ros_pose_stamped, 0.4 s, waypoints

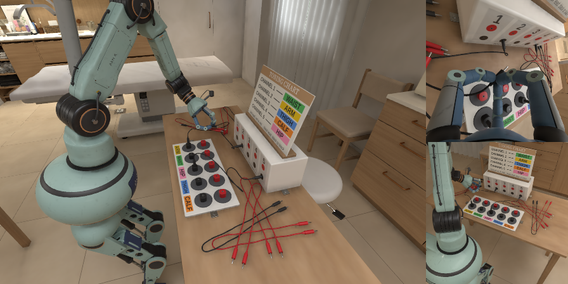R 425 117 111, 53 -53 -66, -55 -81 20, 5, tips 0 -11 132, 6 3 129, -11 8 132. Base. Camera 232 -704 612, 18 80 -57, 97 -24 -2
pose: {position: {x: 0.4253, y: 0.1174, z: 0.1108}, orientation: {x: 0.883, y: -0.227, z: 0.354, w: 0.207}}
gripper: {position: 0.0054}
thumb: {thumb_x: 0.0000, thumb_y: -0.0113, thumb_z: 0.1325}
index: {index_x: 0.0059, index_y: 0.0034, index_z: 0.1287}
middle: {middle_x: -0.0113, middle_y: 0.0084, middle_z: 0.1322}
base: {forward: 0.0000, left: 0.0000, turn_left: 0.000}

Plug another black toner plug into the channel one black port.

pose: {position: {x: 0.4662, y: 0.1018, z: 0.0756}, orientation: {x: 0.893, y: 0.014, z: 0.402, w: 0.202}}
gripper: {position: 0.0000}
thumb: {thumb_x: 0.0000, thumb_y: -0.0073, thumb_z: 0.1299}
index: {index_x: 0.0052, index_y: 0.0030, index_z: 0.1284}
middle: {middle_x: -0.0066, middle_y: 0.0037, middle_z: 0.1283}
base: {forward: -0.0001, left: 0.0000, turn_left: 0.000}
